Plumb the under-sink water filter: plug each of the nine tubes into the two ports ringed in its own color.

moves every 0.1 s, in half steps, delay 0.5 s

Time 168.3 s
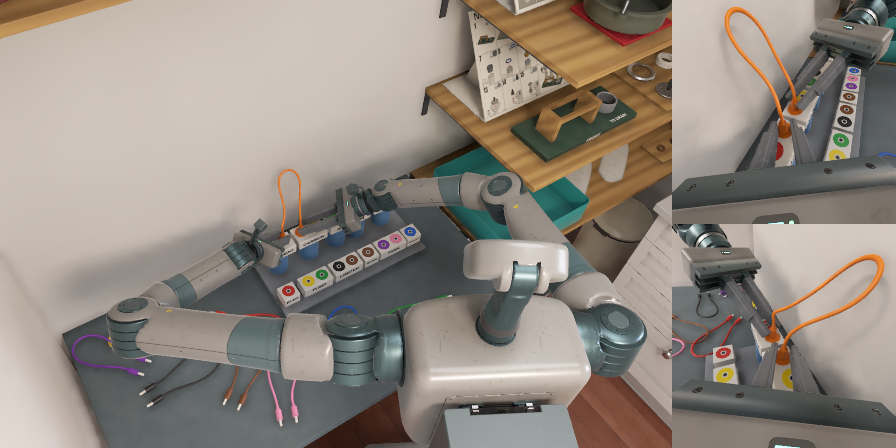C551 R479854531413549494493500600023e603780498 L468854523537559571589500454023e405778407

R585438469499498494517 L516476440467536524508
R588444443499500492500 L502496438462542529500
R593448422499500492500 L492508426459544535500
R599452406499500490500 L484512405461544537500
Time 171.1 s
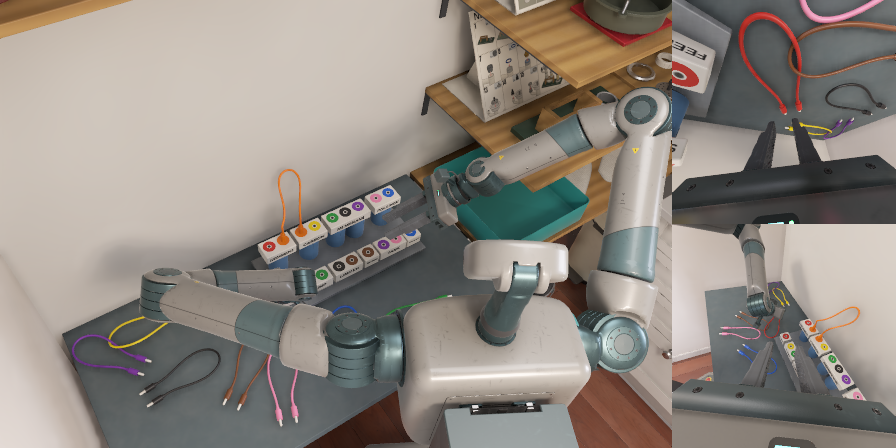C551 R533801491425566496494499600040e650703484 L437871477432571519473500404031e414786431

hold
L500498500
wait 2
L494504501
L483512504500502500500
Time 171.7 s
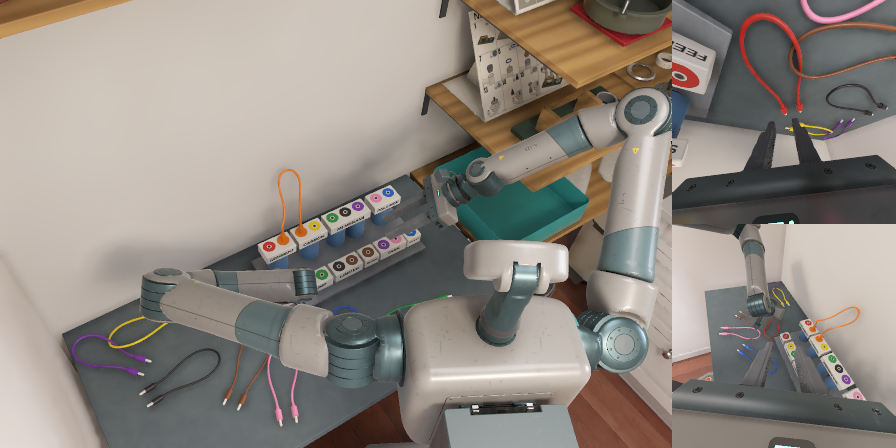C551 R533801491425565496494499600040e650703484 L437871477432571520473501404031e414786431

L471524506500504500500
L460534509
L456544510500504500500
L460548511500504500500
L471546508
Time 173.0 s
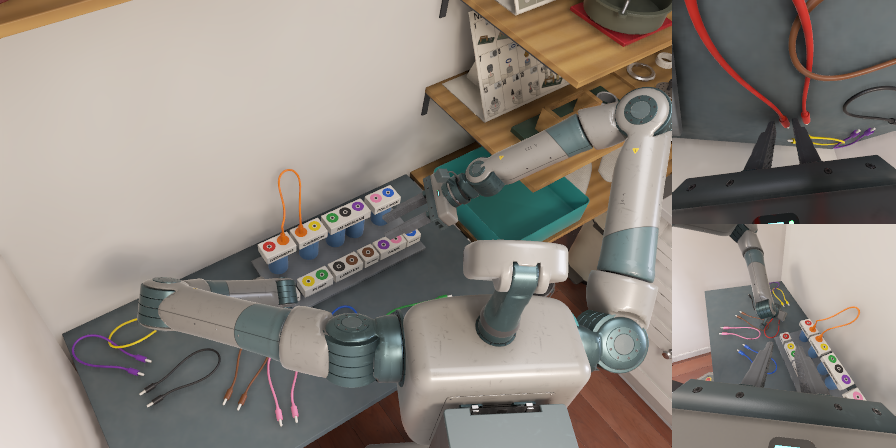C551 R533801491425566496494499600040e650703484 L425887481433571521470500405031e414789427

hold
hold
hold
hold
hold
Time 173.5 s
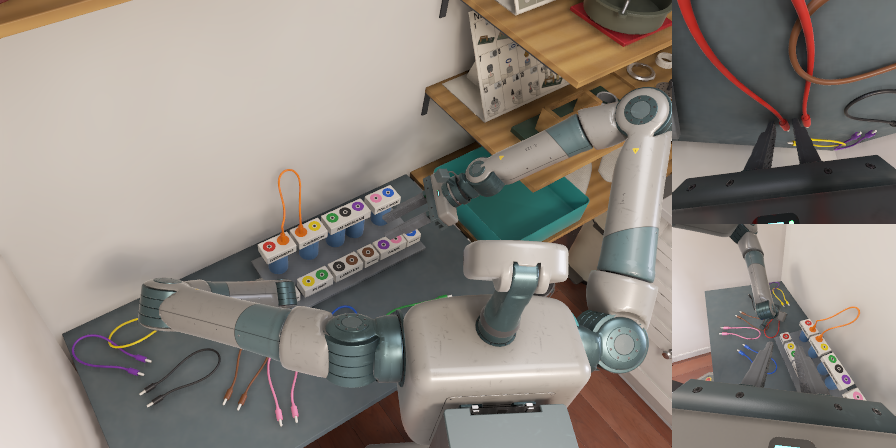C551 R533801491425565496494499600040e650703484 L425888481433571521470500405031e414789428

L500488498e503494506
L502476498e498486502
L502456498e493478495
L504438497499498496500e486468486
L509416495497494490500e479454475
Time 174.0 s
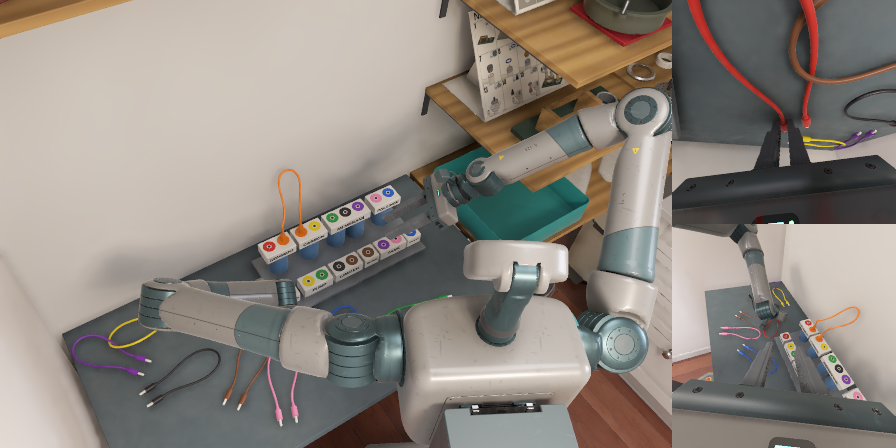C551 R533801491425565496494499600040e650703484 L425888481433571521470500405013e414789428

L511400495496490483500e476442469
L515392494495488479500
L519390492493486475500
L521388491492484471500
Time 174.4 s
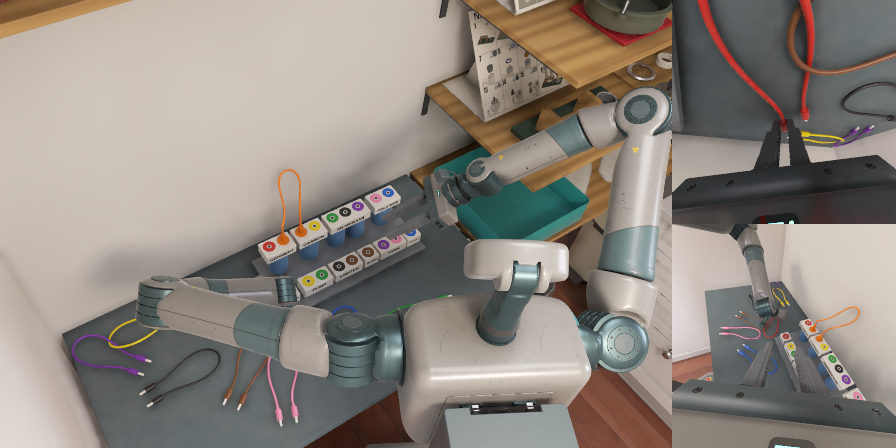C551 R533801491425565496494499600040e650703484 L426881481434572521470500405013e412785426

L523388491492484469500
L525390491495482465500
L528392490495482463500
L530392490495482463500
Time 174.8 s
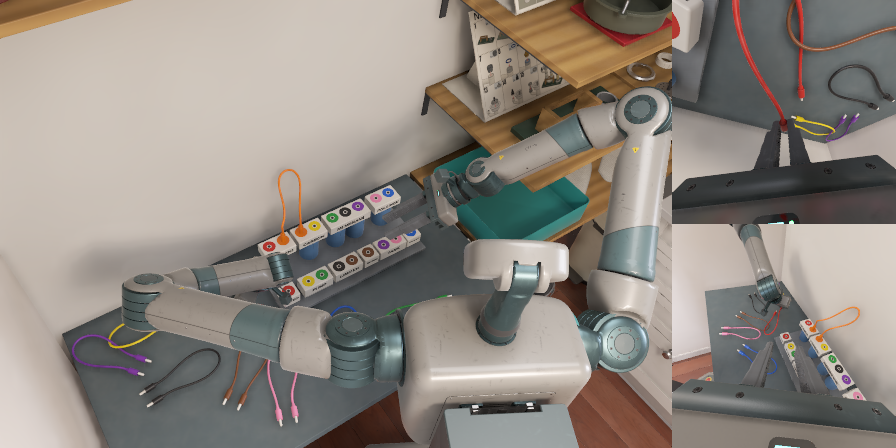C551 R533801491425565496494499600040e650703484 L428863480442580515476501403013e408775419

L530394488495480461500
L530394488497480459500
L532394488500480458500
L532392490500480458500
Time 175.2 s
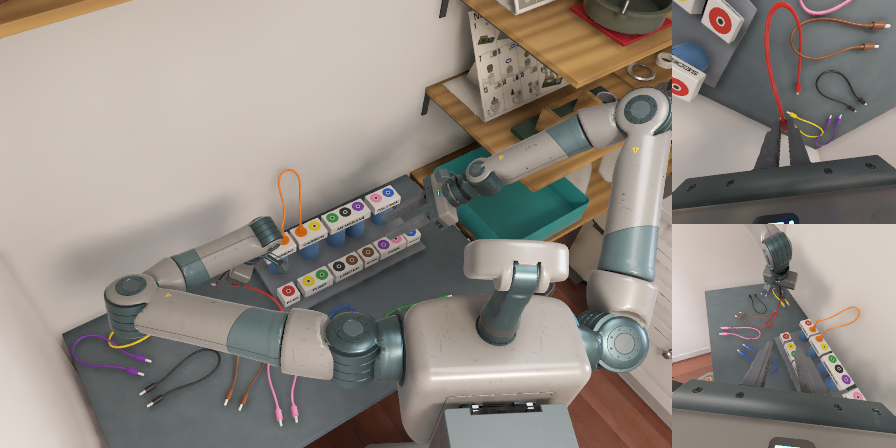C551 R533801491425565496494499600040e650703484 L432843479460591506487501401013e405766411

L530392490500478458500
L529392492502478458500
L527392492506478456500
L523390491506480456500
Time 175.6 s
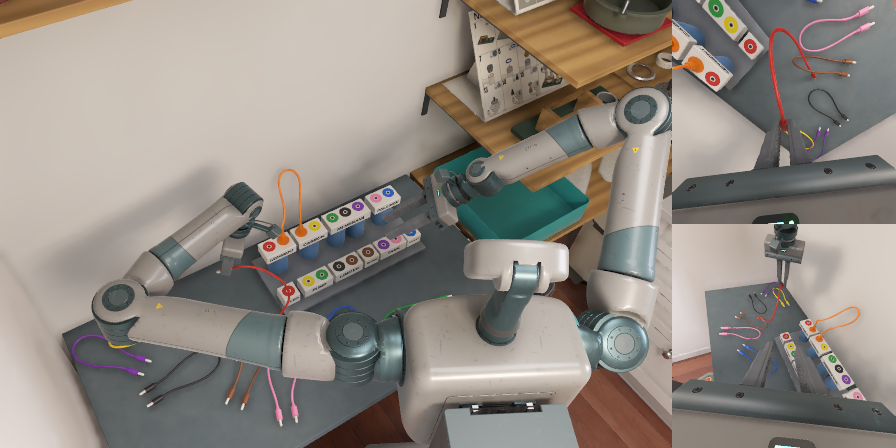C551 R533801491425565496494499600040e650703484 L437824477483599501500501400013e403761404

L523390493508480457500
L536396505510480459500
L552408521510480459500
L576430538511480461500
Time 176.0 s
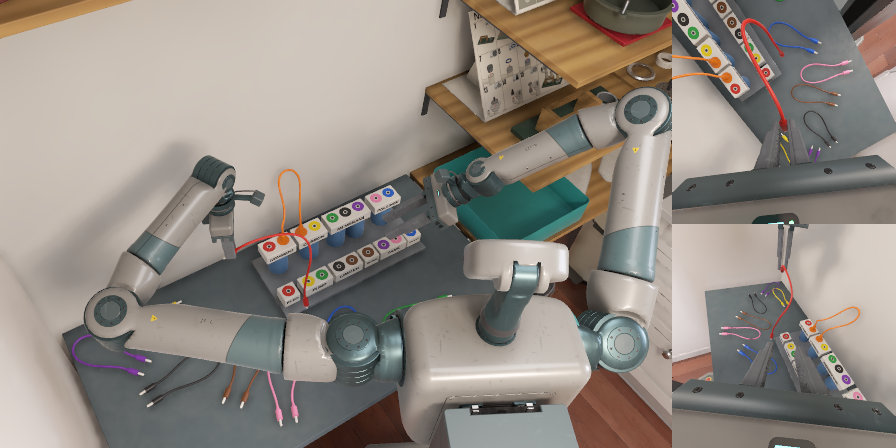C551 R533801491425565496494499600040e650703484 L442804476510599502514501401013e403758399

L592450549511480461500
L604468554513480463500
L608478555515482466500
Re494502501 L610484555514484468500e502498516
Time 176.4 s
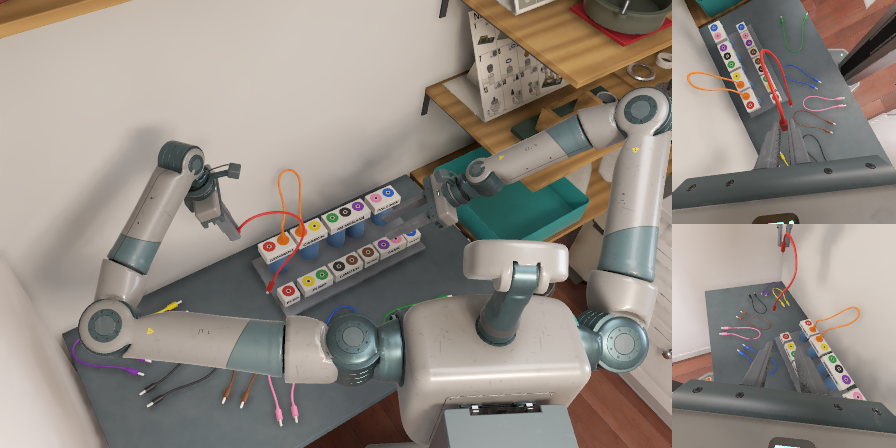C551 R533801491425565496494499600040e650703484 L448786477535593510527501404013e402756395

L610488555514484470500
R508500497 L604490554513486476500
R514502500502500500500 L596494551511490481500
R524508501506500501500 L583498543508494489500
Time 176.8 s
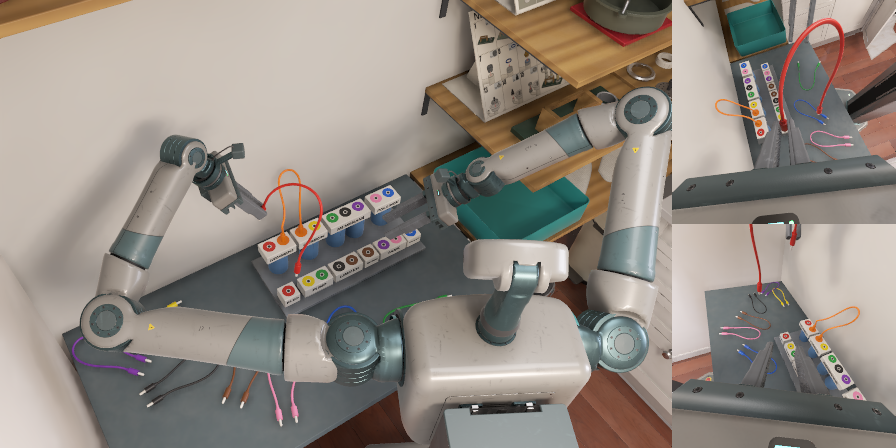C551 R533801491425565496494500600040e650703484 L465779487553582522538500408013e403756398

R528516500512500502500 L568498533
R518524498516500502500 L548498520
R504528497518500500500 L531498512
R488524496516500500500 L516498504
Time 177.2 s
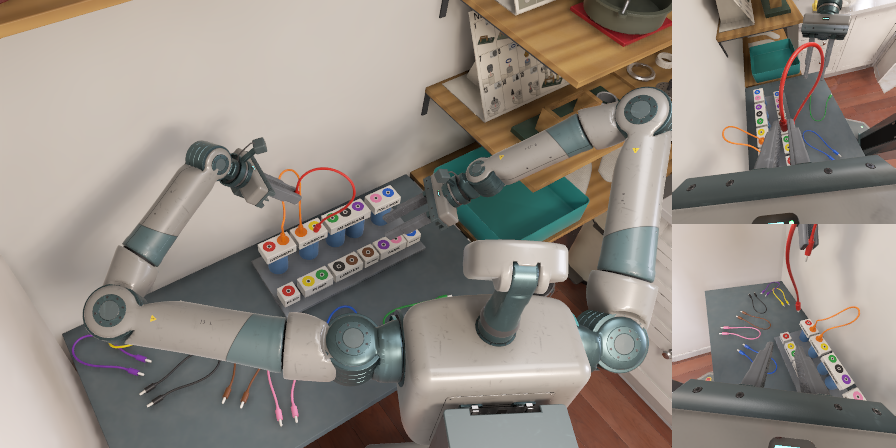C551 R534801491425566496494499600040e651703484 L483777497563571533546500411013e403756403

R478518495512500500500e472516516 L506498501500500498500
R480510497508500501500e474510511
R488506496
R496502497
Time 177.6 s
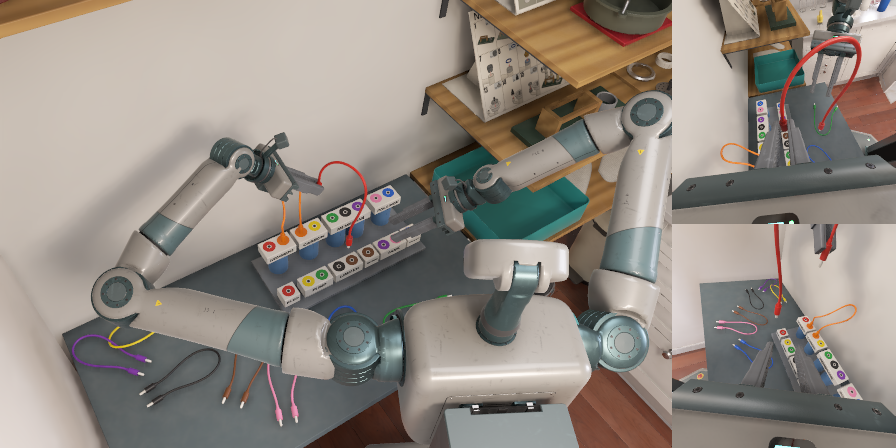C551 R537805491424565502494491599040e654707485 L493777502564569535547501412013e405755411

hold
hold
hold
hold
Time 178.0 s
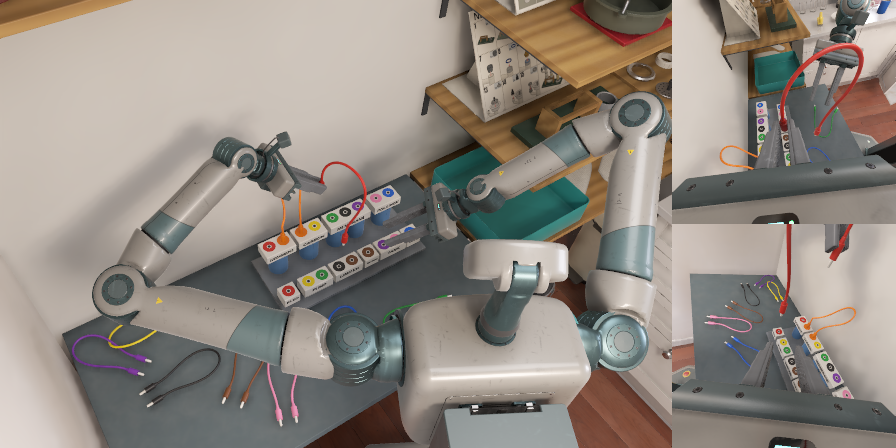C551 R533808491424565506494485599040e650709487 L493777502565568535547500412013e405756411

hold
hold
hold
hold
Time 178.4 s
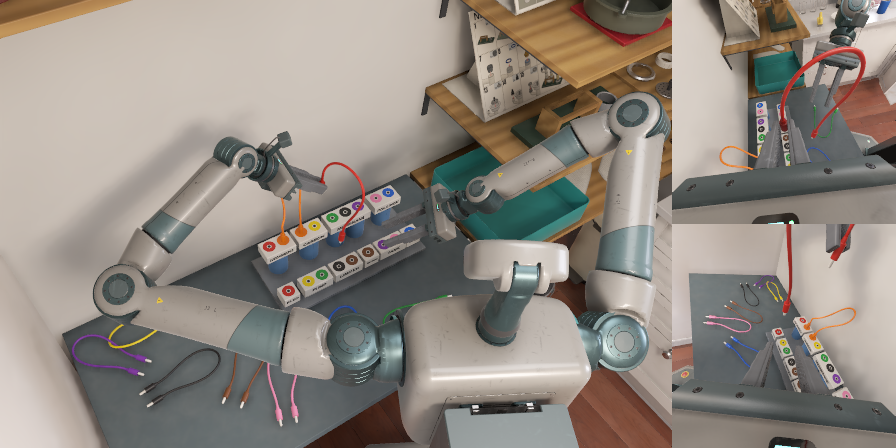C551 R533808491424565506494485599040e650709488 L494777502564568535547500412013e405756412

hold
hold
hold
hold
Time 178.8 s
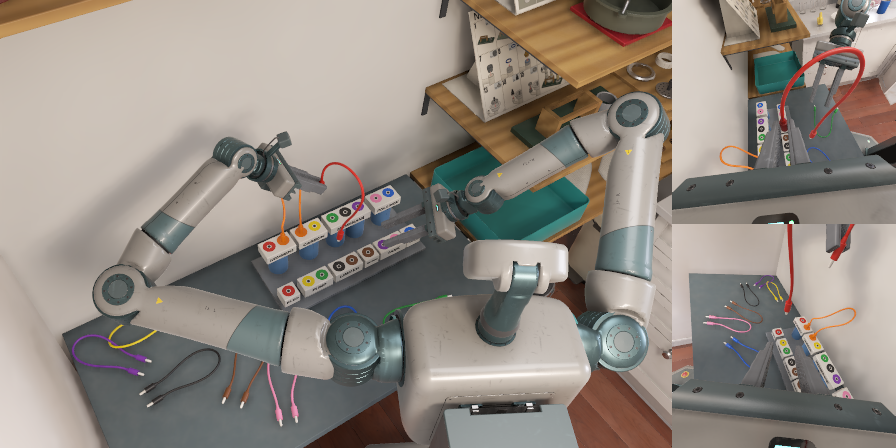C551 R533808491424565506494485599040e650709488 L494777502564568535547500412013e405756412

hold
hold
hold
R494494497
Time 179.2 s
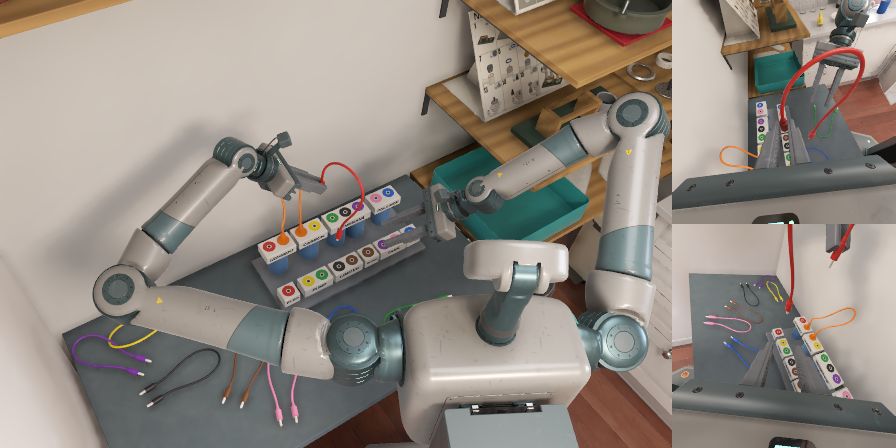C551 R533808491424565506494485599040e650709488 L494777502564568535547500412013e405756412

R484486496
R467476494
R453466492500500502500
R443460490
R439462490
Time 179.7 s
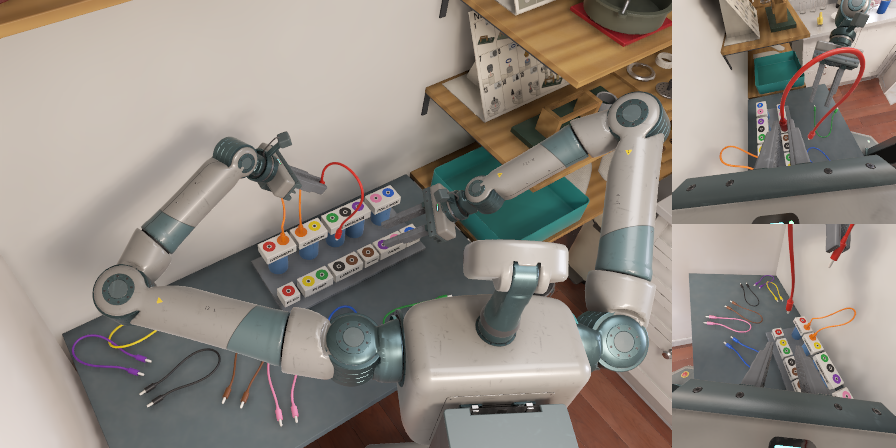C551 R533808491424565506494485599040e649709488 L494777502564568535547500412013e405756412

R437474492500498502500
R434490493
R438508498500500502500
R444520499500500502497
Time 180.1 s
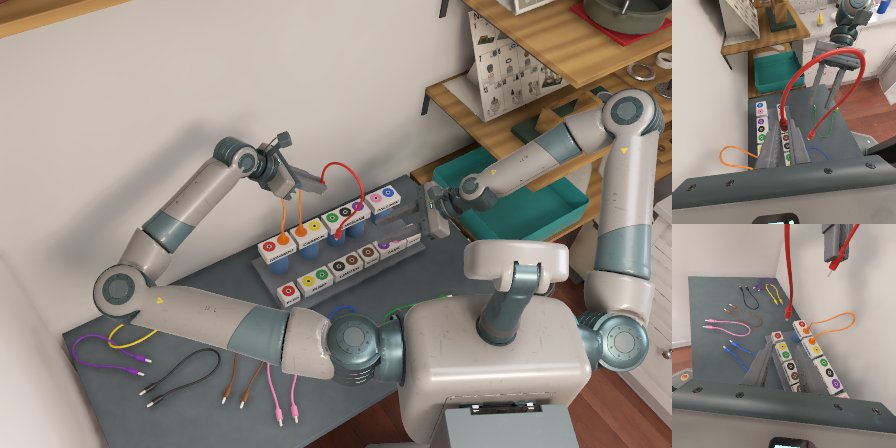C551 R526804490424564505494485599040e642705486 L494777502564568535547500412013e405756412

R454524498
R464520497500500500496
R476512497
R484508498
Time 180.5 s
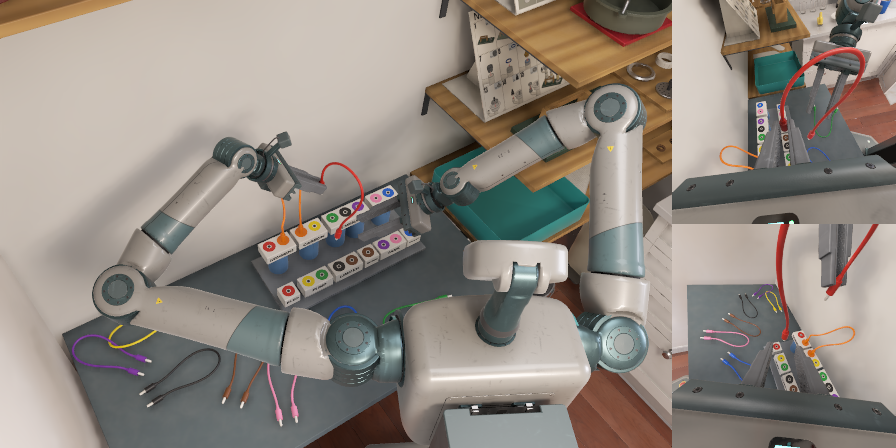C551 R514800489423564504494485599040e631704486 L493777502564568535547500412013e405756412

hold
hold
hold
R502496498500500502467
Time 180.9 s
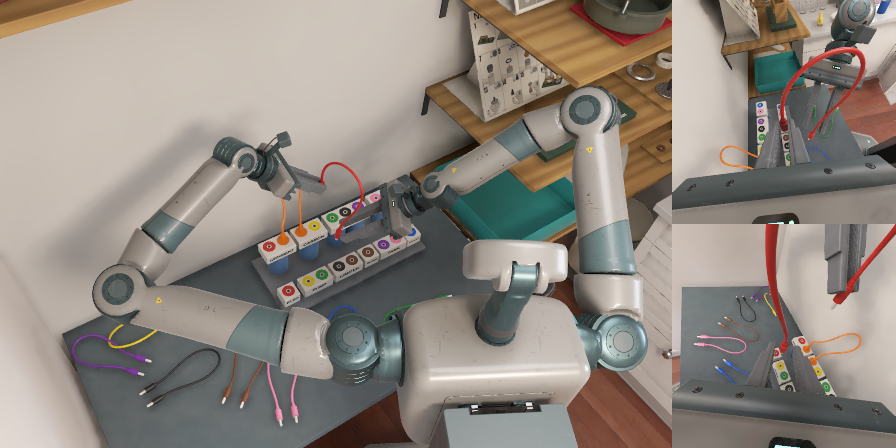C551 R505804490423564504493486599033e623707489 L494777503564568535547500412013e405756412

hold
R502498498
hold
hold
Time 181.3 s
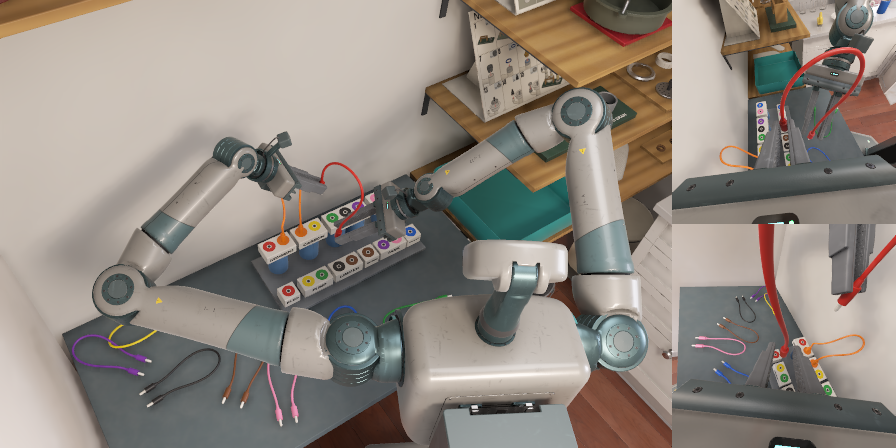C551 R504805489423564504494486599033e622708489 L494777502564568535547500412013e405756412

hold
hold
hold
hold
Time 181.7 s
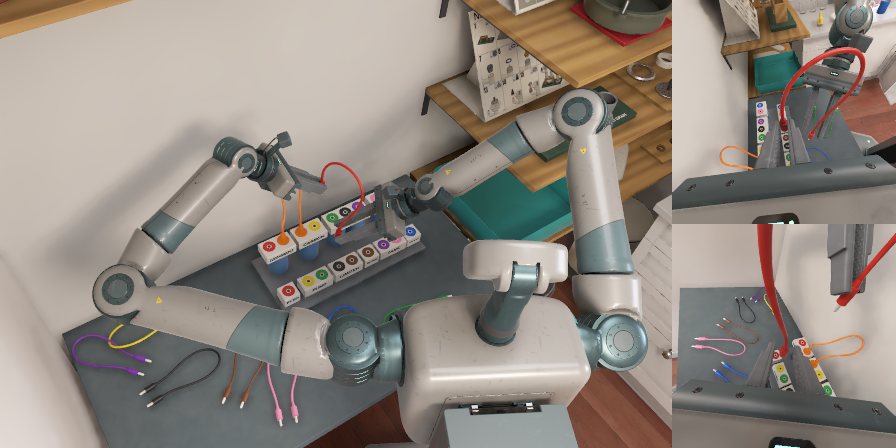C551 R504805490423563504494486599033e622709489 L494777502564568535547500412013e405756412

hold
R494504499 L492506499500498500500
R482514500500502498500 L476516501
R462532501498502498500 L451536506500494500500
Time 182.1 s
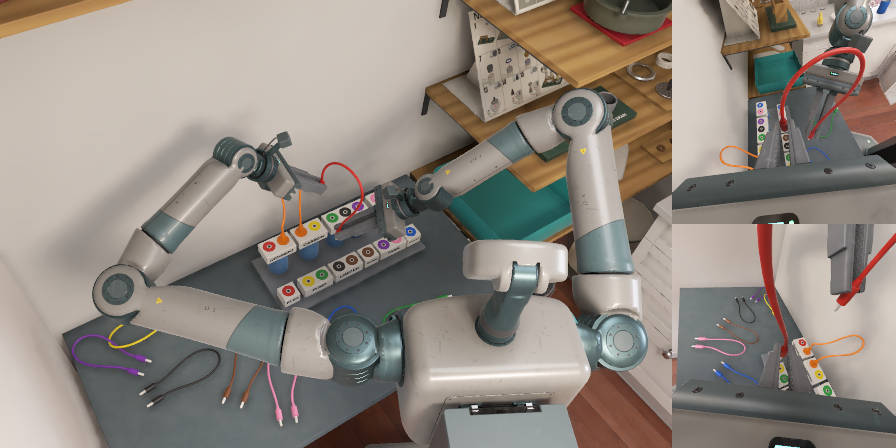C551 R504805490423563504494486599012e622709489 L494777502564568535547500412013e405756412

R445548505497504496500 L428554509500490500500
R431566505495504495500 L412576512500484500500
R427578506493506495500 L405588516502480500500
R428588507493506495500 L409600518502476500500
R434592507493506493500 L417606519502476500500
R443596506491506493500 L429614521500476500500
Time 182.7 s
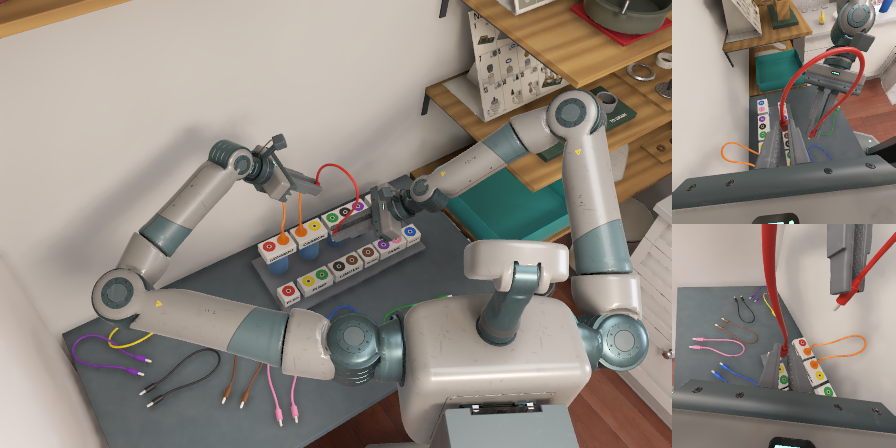C551 R499809490424564504494487599012e615712490 L488781503564568536549500413013e404758406

R449600505491508493500 L438620524500476500500
R455606504493508493500 L452626526500476500500
R463608503493506495500 L464630525502478500500
R474606501495504495500 L480628526502484500500e502520531
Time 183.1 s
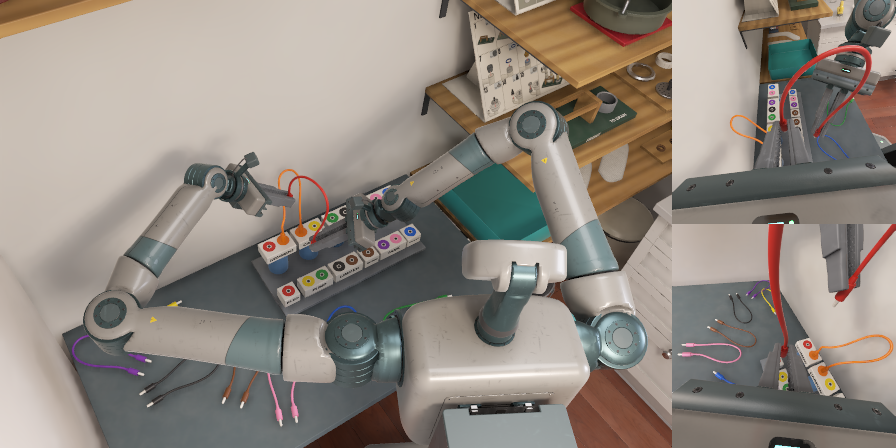C551 R485824492426567503497492600012e598724492 L471798507559567544560500420013e402761396

R484600500 L493620523502488500500e504522543
R492586499 L503600521e506520547
R496568499 L506580515
R500546498 L509554511
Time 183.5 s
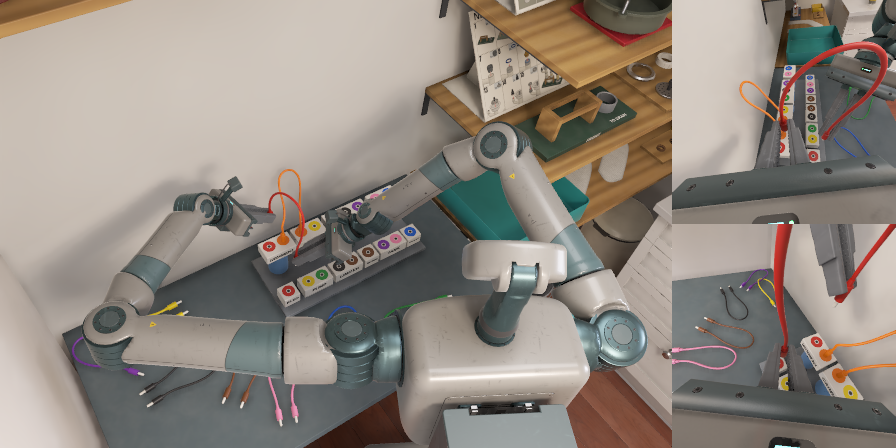C551 R476843493430571502501498600012e585739491 L459821512553567552571500429013e402764395

R503530496 L507536505
R503514496 L506516501
hold
R502498498
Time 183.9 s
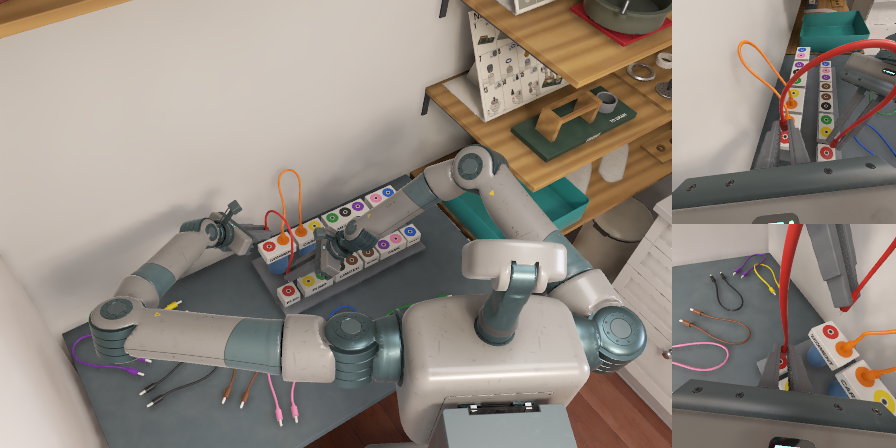C551 R472861493431572501502500600012e580754491 L458842516549566556575500434013e403767402

hold
hold
hold
hold
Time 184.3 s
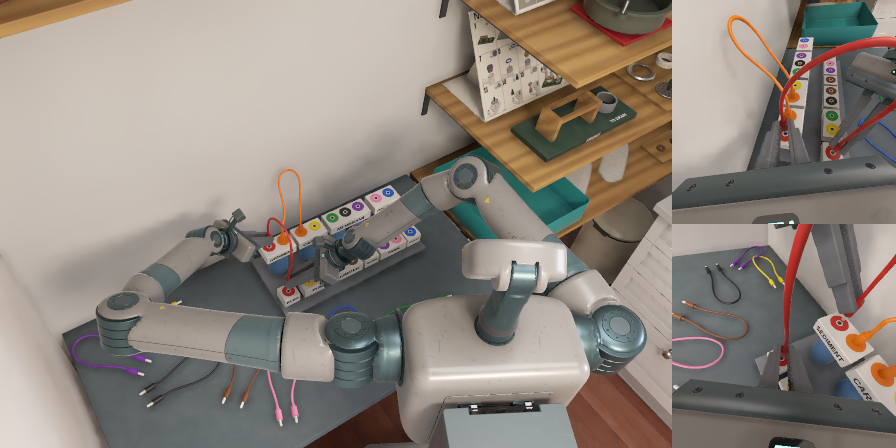C551 R472867493431572502502499600012e580758491 L458849517549567556575500434013e404769405

hold
L504494499
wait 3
R502502498 L500502498
R502506498 L499506496
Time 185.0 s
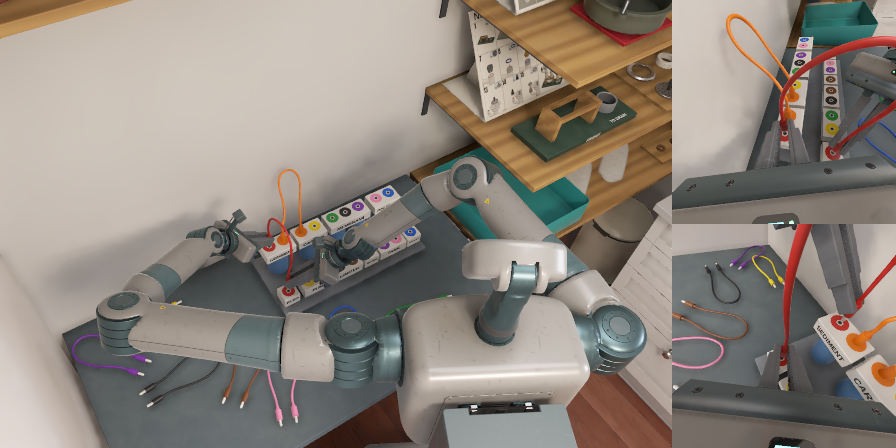C551 R472867493431572502502499600012e580758491 L459849517549567556575500434013e404769405

R502510498 L499510496
R503512496 L500510498
R503512496 L502510498
R502512498 L502510498
R504508501 L502508498
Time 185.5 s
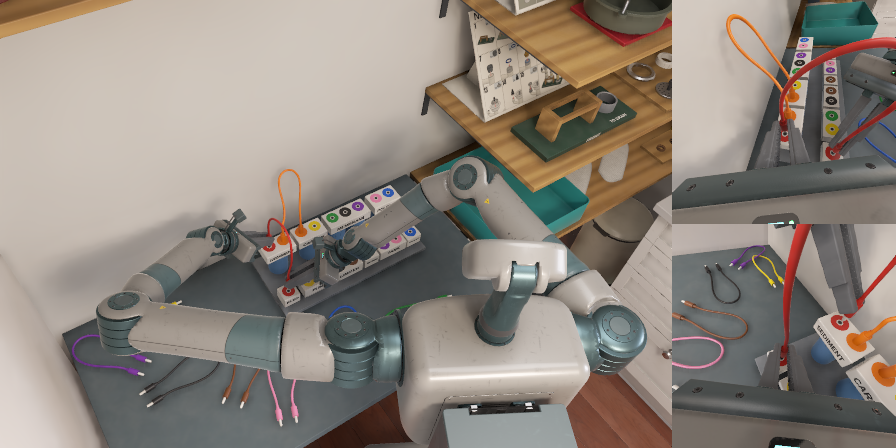C551 R472867493431572502502499600012e580759491 L458850517549567556575500434013e404769405

R504506499 L503508496
R504506499
hold
hold
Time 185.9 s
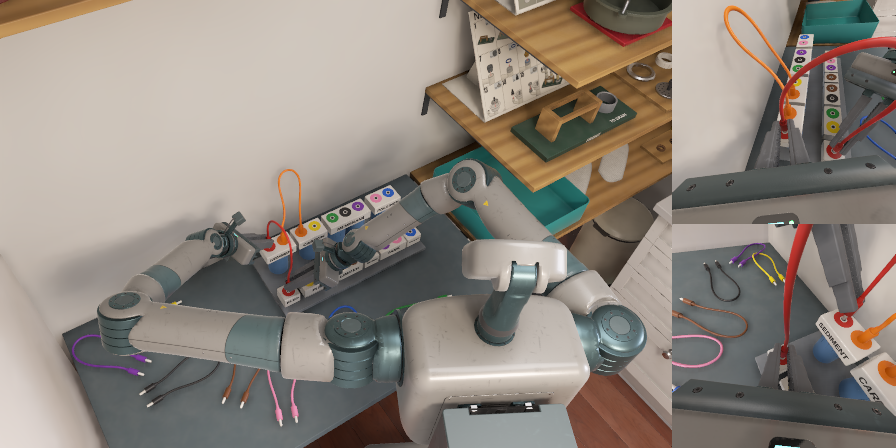C551 R472870493431572502502500600012e580762491 L458852517549566556575500434013e404770405

hold
R504510499 L503512496
R504518499 L503520496
R504522499 L503526496
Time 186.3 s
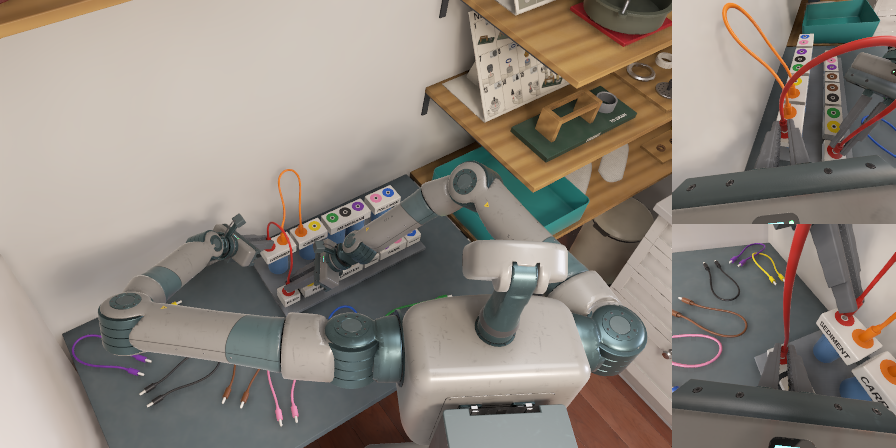C551 R472870493430571502502499600012e581763491 L458852517549566557575501434013e404770405

R504522499 L503528496
R504524499 L503532496
R502528498 L503536496
R502530498 L501538496
R502534498 L501540496
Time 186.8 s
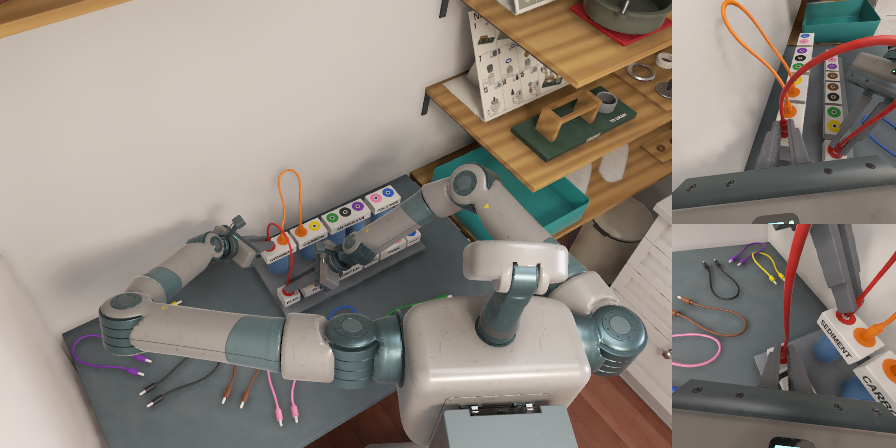C551 R472872493430571502502499600012e581765491 L458854517549565557575501434013e404771406

R502532498 L501538494
R504528499 L501540494
hold
hold
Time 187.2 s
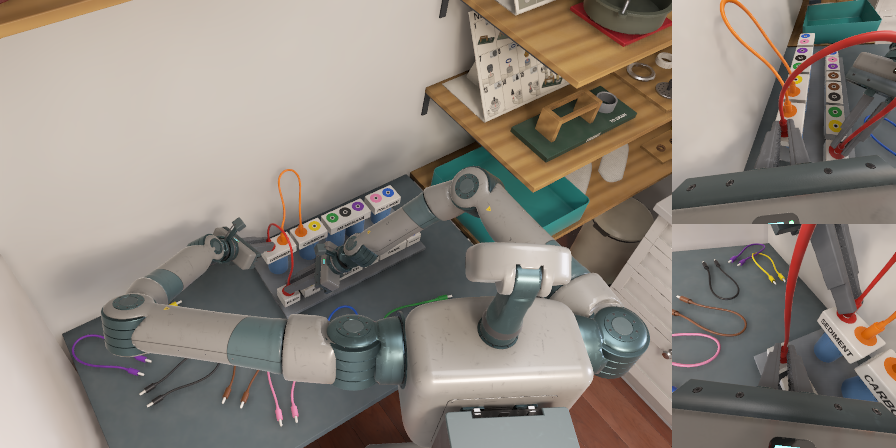C551 R472872493429570502502499600012e581767492 L458855518549564559576502435013e404772407

hold
R504522499 L501530494489502505500
R504514499 L501518496
R504506499 L503508496
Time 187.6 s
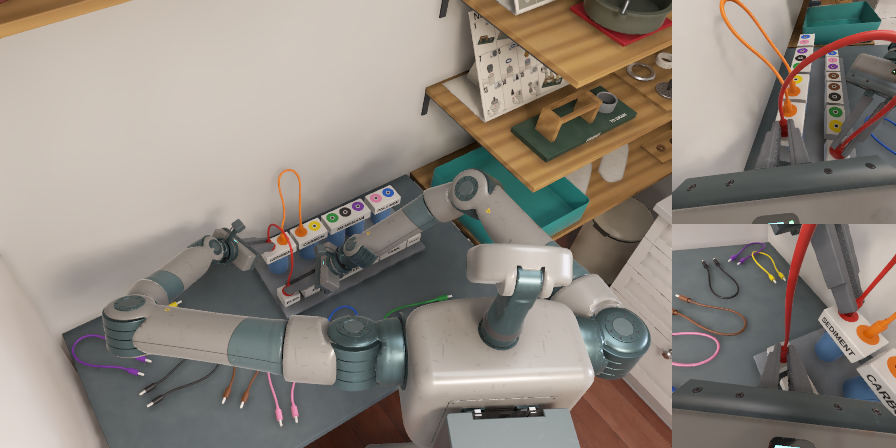C551 R472873493429570502502499600012e581768491 L458855518550563559576502435013e404773407

R504498499 L503498496
R504494499 L503492496
R504490499 L503490496
L503488496
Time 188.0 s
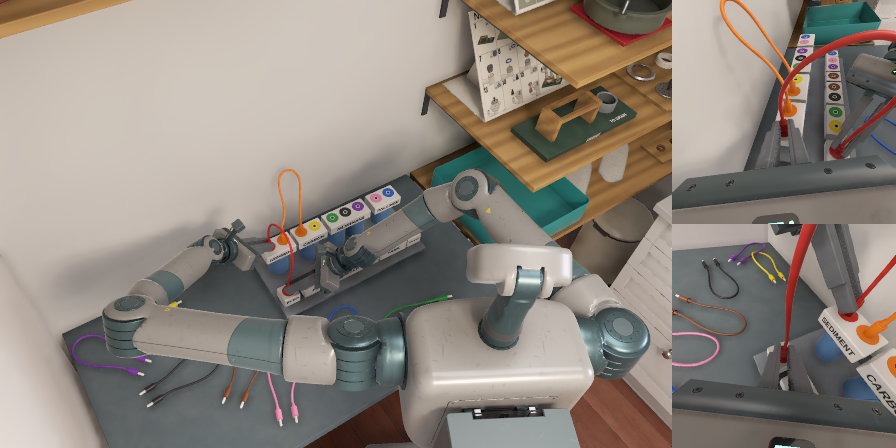C551 R472873493429570502502499600012e581768491 L458855518550564558575501434013e404773407

hold
hold
R504492499500502500511 L503492496502500500510
R504496499 L503496496
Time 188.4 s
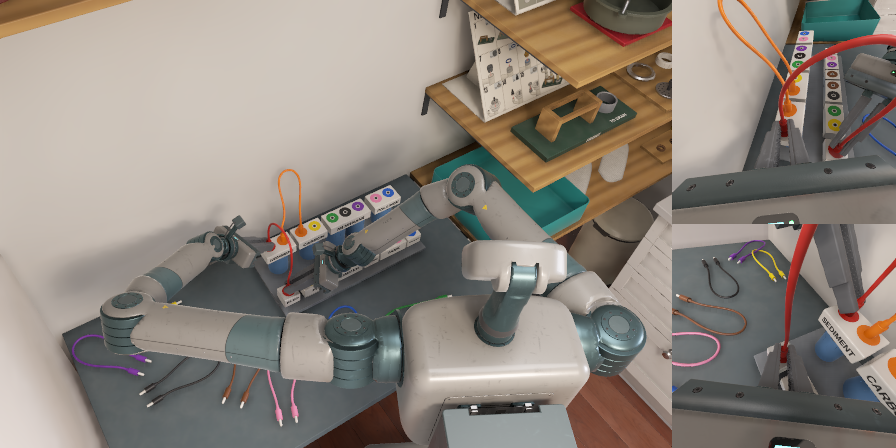C551 R472873493431572501502500600012e580765491 L458855518550567556575500434013e404772407

hold
R504502497 L503502496
R512492500 L495492491
R524476499e515476508 L488474482e499498492
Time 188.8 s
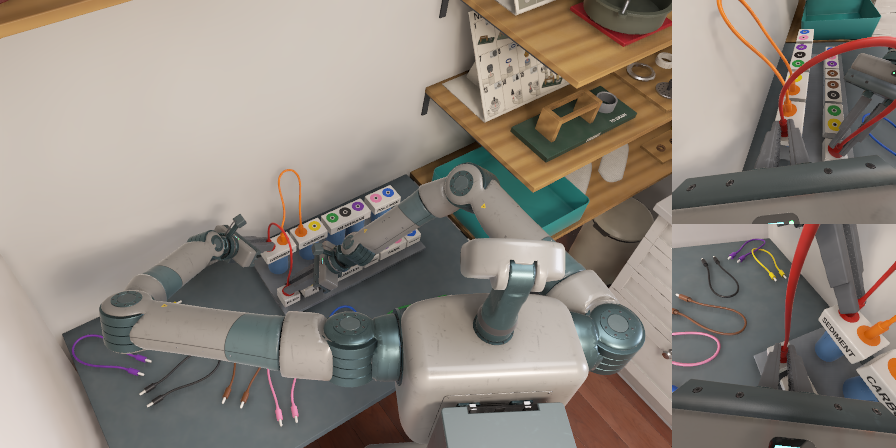C551 R471873493431572501502500600023e580764491 L458855518549567556575500434023e404771406

R547448498e536450517 L480444471496496503500e491470462
R563422494e552426521 L475414462493492507500
R575398496500504500500e564404521 L476388465486488512500
R577386496500512500516e559386510 L482376469478482517506
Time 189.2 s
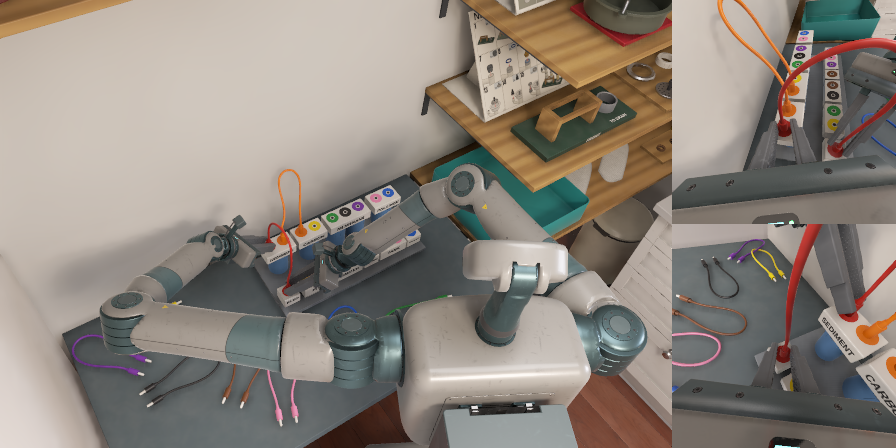C551 R472872493431572502503500600023e580764491 L458855517549567556575500434023e404771406

R565374497500524500500 L496370485471476520500
R555370497500534500500 L510374497467472522500
R553370499498542498500 L538386515465472522500
R563376500498548498500e514364455 L563400529463470521500
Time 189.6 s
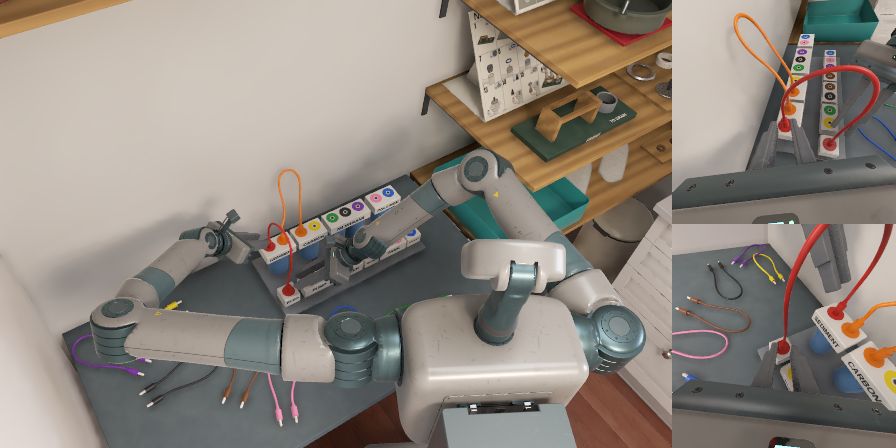C551 R482860493431572503504500600023e590751495 L453841512545571555577500437023e402765397

R572384502498552498500 L585420540461470521500
R580390503498554498500 L601434548461468519500
R584396503498556498500 L612448549461470517500
R587398501498558498500e510384425 L618456550462470513500e600448685
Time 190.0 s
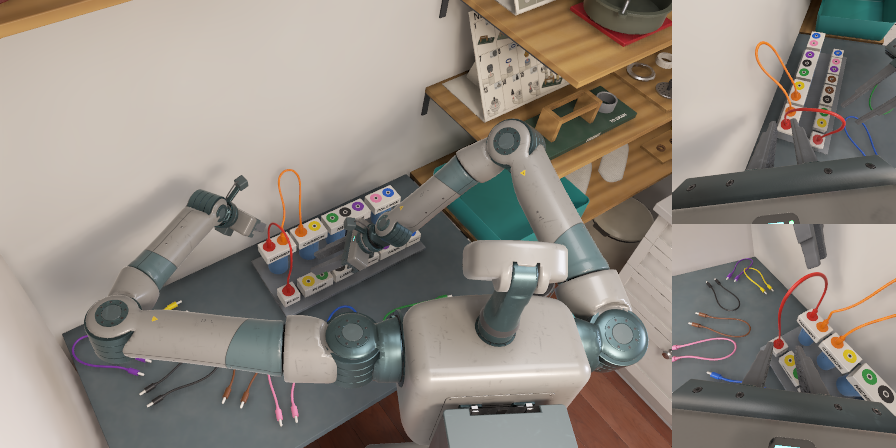C551 R493837493433573516523500597039e598728493 L454819511527585545587499450029e403761402

R589400500498558498500e509384414 L622458540464472511500
R591400500498558498500e511388405 L627454531467474508500
R593400498498558498500 L634448510471478506500
R595400501496556497500 L638444492477482505500
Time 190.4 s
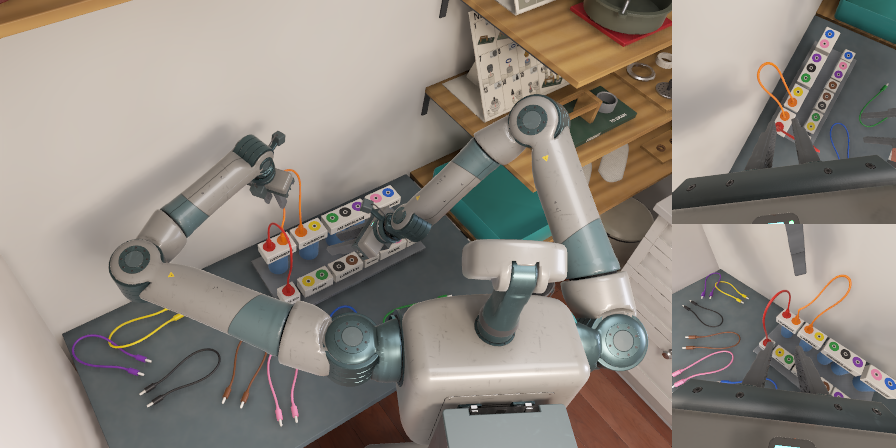C551 R507817494443574536554500584039e602705483 L471807519509596527595500468029e413754435

R599398501496552497500 L635440470488490502500
R601394501498550498500e563426418 L627438452e571456546
R603394500498542498500e588446443 L606444444e551458527
R601396497498534500500e609466466 L585452441
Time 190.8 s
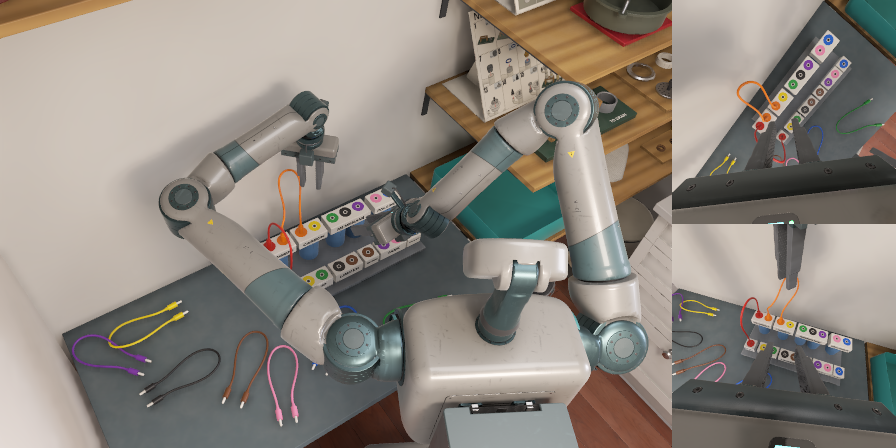C551 R523799494460575553580500560039e605684467 L493799525501600506599500484029e433744462

R593408500498522500500e622488492 L559466453
R580422503 L541476467
R558444504 L520488483
R538460501 L509494491
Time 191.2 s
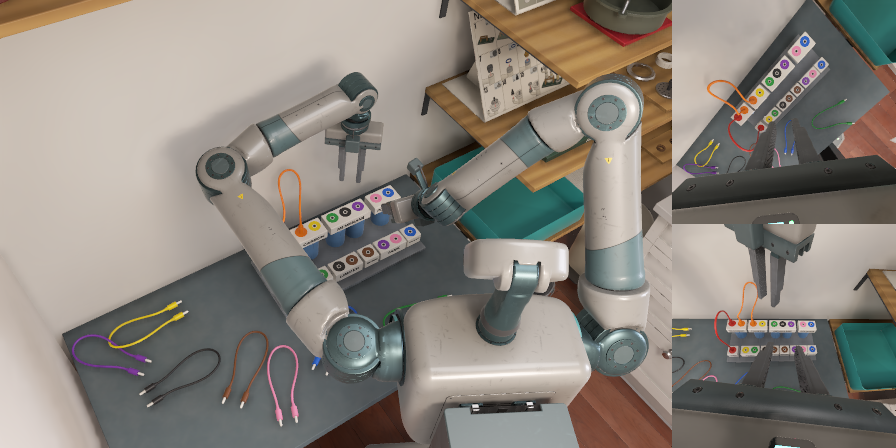C551 R541780495479576562595500532039e617670451 L516788519499600500599501488029e447736472

R519478496
hold
hold
hold
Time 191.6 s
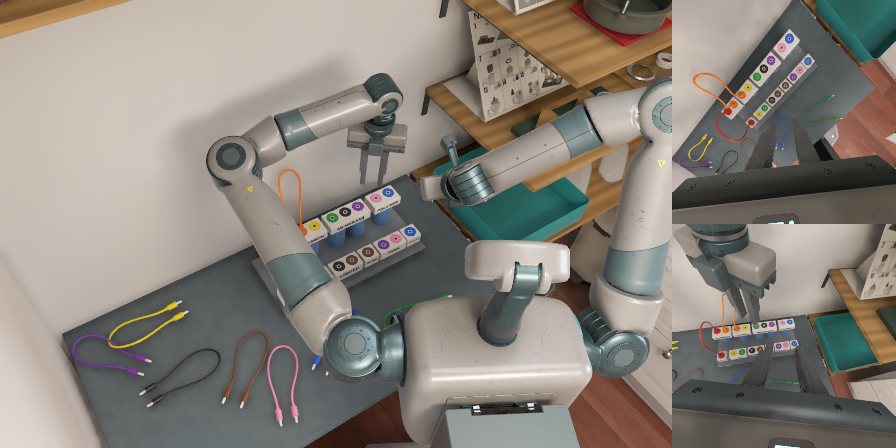C551 R556765495485576563597500523039e637667448 L525783512500600500599500488029e451732473

R502498500
hold
hold
hold
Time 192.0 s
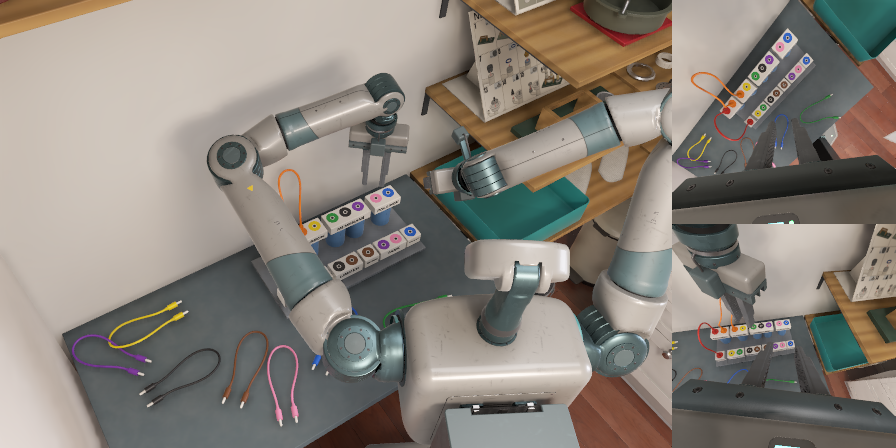C551 R558763495485576563597500523039e641667447 L525783512500600500599500488029e451732473

L501498496
hold
L501500496
hold
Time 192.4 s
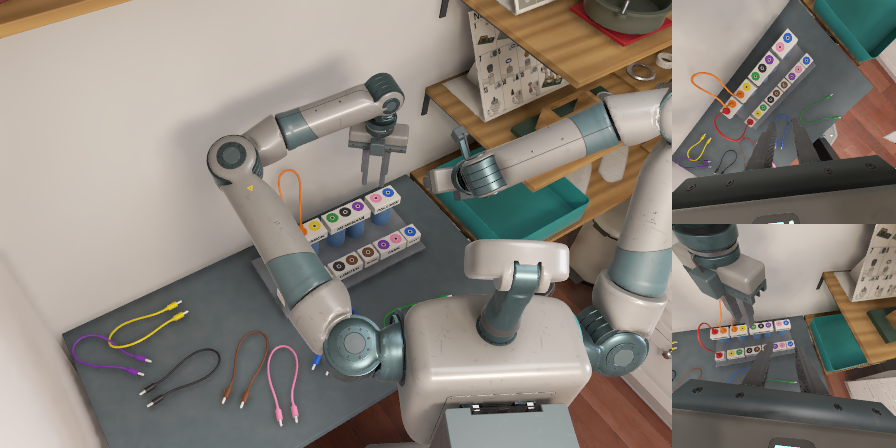C551 R558763495485576563597500523039e641667447 L525783512500600500599500488029e451732473

hold
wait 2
B498501506
B495503519
B491506534
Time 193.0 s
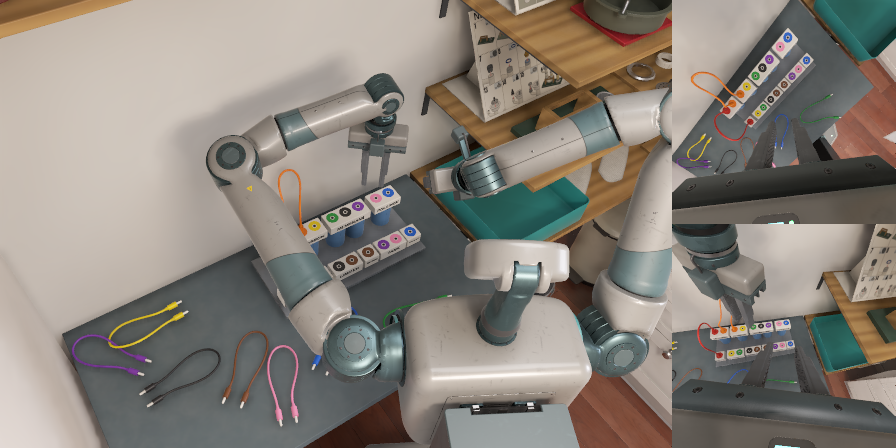C551 R558763495485576563597500523039e641667447 L524783512500600500599500488029e451732473

B487508548
B483510558
B481511566
B480512570
B480512572
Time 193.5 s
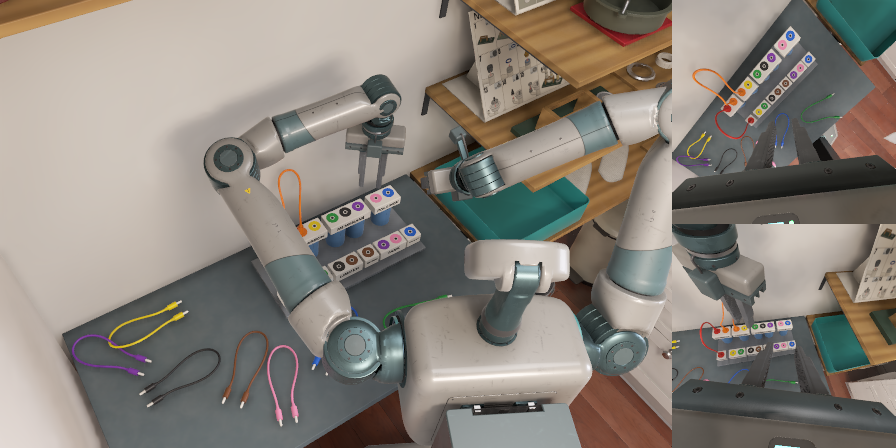C551 R553763494482576562596500527039e636667449 L519784509500600500600500492029e444732465

B481511569
B482510564
B485509555
B488507544
